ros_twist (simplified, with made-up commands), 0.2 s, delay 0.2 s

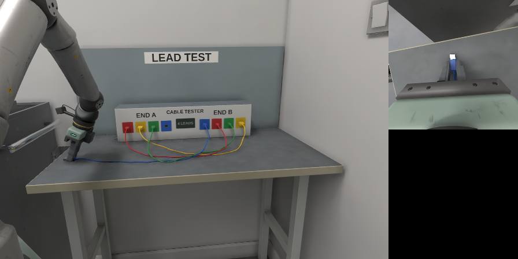R 411 407 16, -26 34 -90, 80 60 0, 14. Camera 15 -432 334, 77 57 -27, 59 -81 -2

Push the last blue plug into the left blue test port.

twist: {linear: {x: 0.052, y: -0.031, z: 0.151}, angular: {x: 0.00, y: 0.00, z: -0.26}}
gripper: {position: 0.000}
